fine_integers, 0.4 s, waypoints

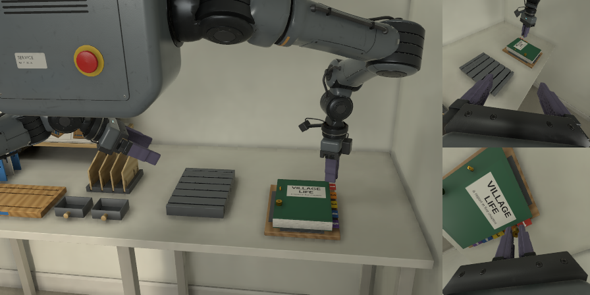R 426 -462 84, 0 0 -100, 96 -28 0, 14. L 224 -17 238, 39 -73 -56, -88 -47 0, 94. Base. Camera -711 -369 673, 90 17 -41, 17 -98 -4
42595,-46173,8399,25136,18757,8,1409,22383,-1655,23787,20760,-12414,11010,9400,0,0,0

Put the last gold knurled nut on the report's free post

41242,-35896,8423,21944,22477,-27,971,22369,-1626,23792,20766,-12412,11008,9400,0,-9,0
